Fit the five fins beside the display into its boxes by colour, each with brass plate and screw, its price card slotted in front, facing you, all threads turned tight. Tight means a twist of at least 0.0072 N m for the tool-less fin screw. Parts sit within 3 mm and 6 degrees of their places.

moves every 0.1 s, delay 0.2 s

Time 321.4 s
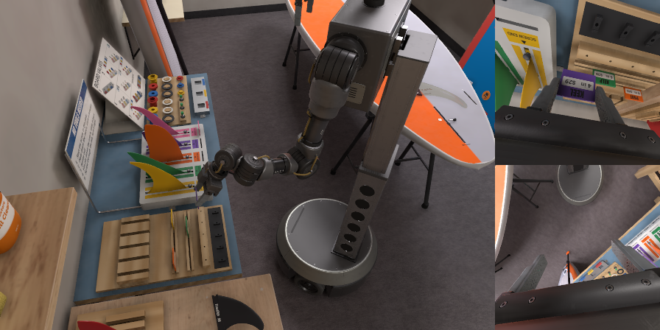C547 R550651577500600500454500411110e578568635 L452751449445583490517499401059e546732470

L500504559
L495506560e462484457
L491507560501501499500e452487484
L489505561e451490504
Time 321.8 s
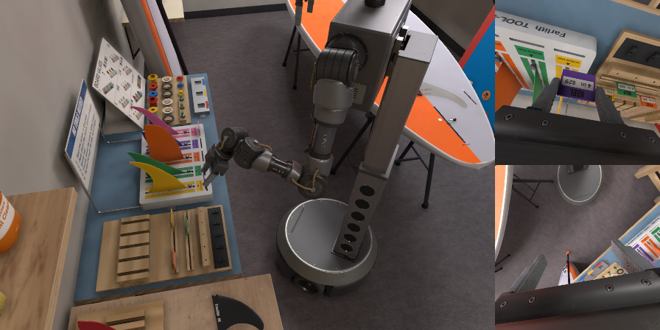C547 R551651577500600500454500411110e578568635 L456751472444582490517499401059e551729446

L489504560e453491515
L489503559e455492523
L489503559e457492530
L489503558e461491536
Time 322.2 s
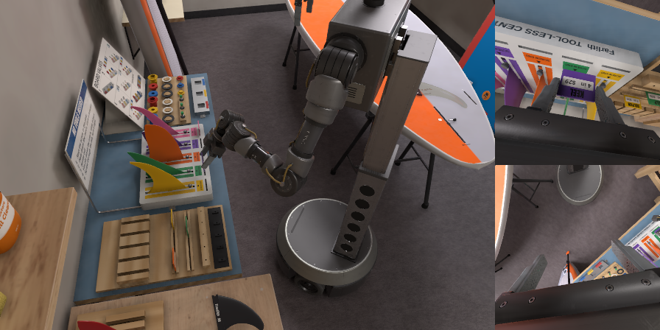C547 R550651577500600500454500411110e578568635 L452753496445583490517500401059e531724443

L490503557e465490538
L490503555e469489538
L492506545e475490532
L494508534
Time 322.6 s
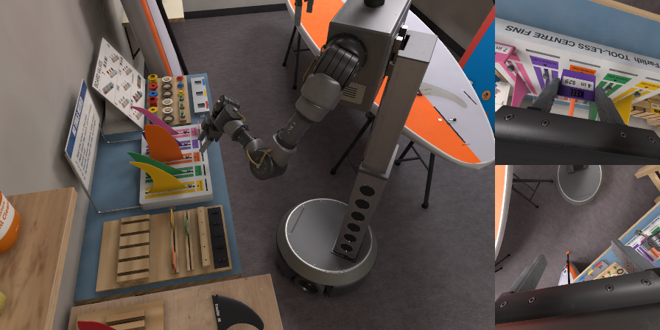C547 R550651577500600500454500411110e578568635 L448754520445583490517500401059e515720457

L497509524
L498508516
L499505509
hold
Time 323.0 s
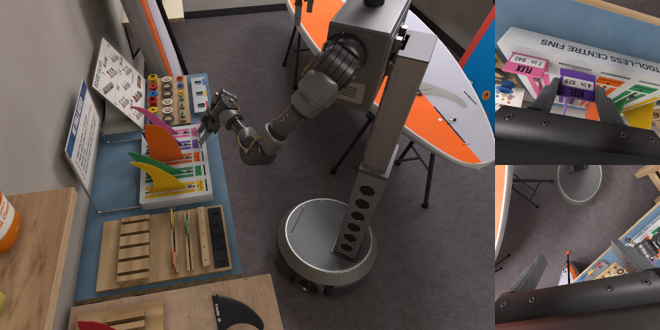C547 R550651577500600500454500411110e578568635 L445758534445583490517500401059e505715469

L500500501
hold
hold
hold
L500501500
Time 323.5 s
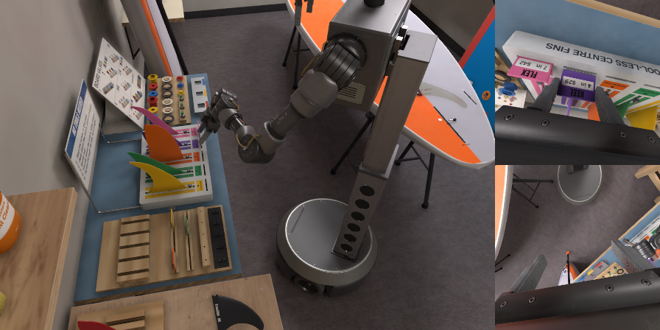C547 R550651577500600500454500411110e578568635 L445759535445583491516500401059e505715470

L501503500
L501504500
L501505500
L500505500
L500506500
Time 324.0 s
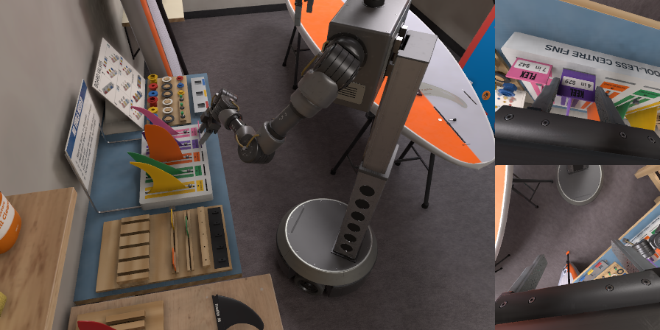C547 R550651577500600500454500411110e578568635 L446760535445583491517500401059e505715469

L500506500
L500506500
hold
hold
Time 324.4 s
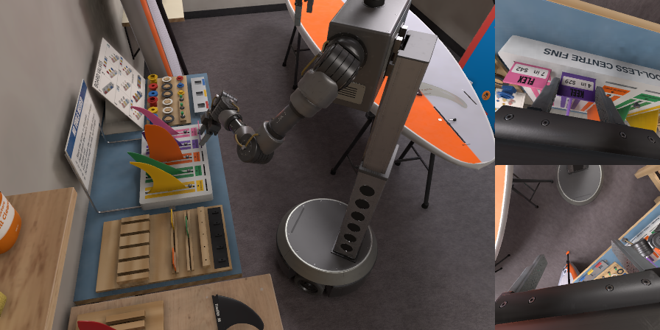C547 R550651577500600500454500411110e578568635 L446762535445583491516500401059e504714469

L501500500
hold
hold
L500500500500500500510
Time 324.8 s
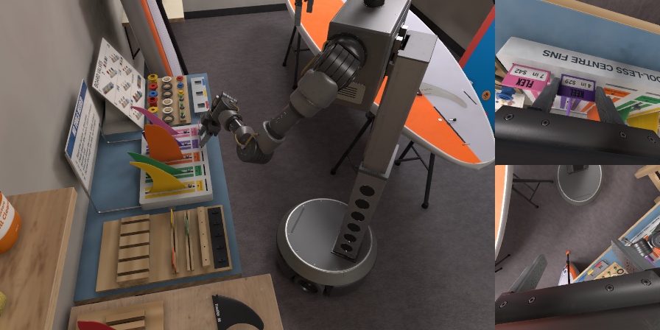C547 R550651577500600500454500411110e578568635 L446763535445583491516500401059e504714469

L500500500500500500507
hold
hold
hold
hold
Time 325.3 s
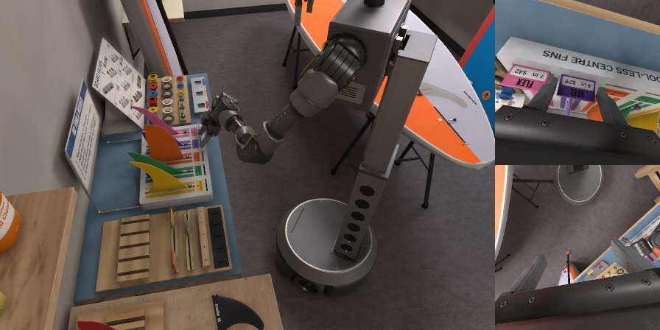C547 R550651577500600500454500411110e578568635 L446763535445583491516500401066e504714469

hold
hold
L504490501
L508479501500500500504
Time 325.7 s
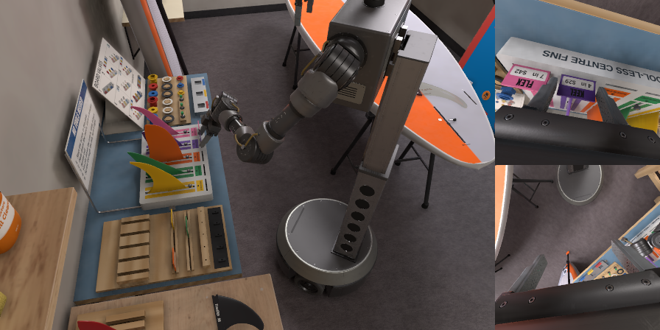C547 R550651577500600500454500411110e578568635 L446763535445583491516500401066e504714469

L512471497
L513469490
L513474473
L511481457
